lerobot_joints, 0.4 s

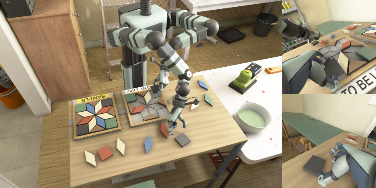R joints 114 -11 15 70 56 -10 91, 665 -225 46, 59 -2 -80, -4 -100 0, 41, tips 12 3 98, 13 76 99, 5 37 62, -8 34 55. L joints 101 7 80 117 50 33 5, 380 -152 56, -16 -48 -86, -95 31 1, 32, tips 13 -8 93, 13 -70 92, 5 -37 53, -8 -36 47. Torso joints 792. Base. Camera 1001 -659 874, -57 37 -73, 55 83 -1
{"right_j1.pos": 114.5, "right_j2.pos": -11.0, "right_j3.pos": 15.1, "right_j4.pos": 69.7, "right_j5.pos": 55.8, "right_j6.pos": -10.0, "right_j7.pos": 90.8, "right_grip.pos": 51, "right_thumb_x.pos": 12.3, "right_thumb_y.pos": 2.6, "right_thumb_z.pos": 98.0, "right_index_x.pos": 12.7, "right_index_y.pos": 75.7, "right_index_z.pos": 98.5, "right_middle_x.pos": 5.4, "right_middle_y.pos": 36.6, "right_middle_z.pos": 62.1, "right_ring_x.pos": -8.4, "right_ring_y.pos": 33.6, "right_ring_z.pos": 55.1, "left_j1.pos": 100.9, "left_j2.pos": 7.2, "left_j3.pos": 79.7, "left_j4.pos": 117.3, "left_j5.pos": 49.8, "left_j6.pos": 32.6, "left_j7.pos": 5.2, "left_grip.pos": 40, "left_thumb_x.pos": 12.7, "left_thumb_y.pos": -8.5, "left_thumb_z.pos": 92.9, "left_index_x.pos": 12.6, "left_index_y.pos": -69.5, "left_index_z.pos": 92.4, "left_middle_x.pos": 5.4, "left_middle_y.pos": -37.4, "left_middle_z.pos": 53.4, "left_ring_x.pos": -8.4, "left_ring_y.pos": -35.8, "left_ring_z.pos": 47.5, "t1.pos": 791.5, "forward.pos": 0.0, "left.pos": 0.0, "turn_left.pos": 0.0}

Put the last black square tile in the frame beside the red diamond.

{"right_j1.pos": 107.0, "right_j2.pos": -11.7, "right_j3.pos": 11.2, "right_j4.pos": 56.7, "right_j5.pos": 52.0, "right_j6.pos": -11.8, "right_j7.pos": 85.7, "right_grip.pos": 51, "right_thumb_x.pos": 12.2, "right_thumb_y.pos": 3.4, "right_thumb_z.pos": 97.3, "right_index_x.pos": 12.7, "right_index_y.pos": 75.8, "right_index_z.pos": 98.3, "right_middle_x.pos": 5.4, "right_middle_y.pos": 36.6, "right_middle_z.pos": 62.2, "right_ring_x.pos": -8.4, "right_ring_y.pos": 33.6, "right_ring_z.pos": 55.2, "left_j1.pos": 100.3, "left_j2.pos": 5.8, "left_j3.pos": 79.4, "left_j4.pos": 116.0, "left_j5.pos": 48.8, "left_j6.pos": 33.1, "left_j7.pos": 4.3, "left_grip.pos": 22, "left_thumb_x.pos": 13.2, "left_thumb_y.pos": -15.6, "left_thumb_z.pos": 92.0, "left_index_x.pos": 13.7, "left_index_y.pos": -62.8, "left_index_z.pos": 90.9, "left_middle_x.pos": 5.4, "left_middle_y.pos": -36.9, "left_middle_z.pos": 53.7, "left_ring_x.pos": -8.3, "left_ring_y.pos": -35.4, "left_ring_z.pos": 47.7, "t1.pos": 791.6, "forward.pos": 0.0, "left.pos": 0.0, "turn_left.pos": 0.0}
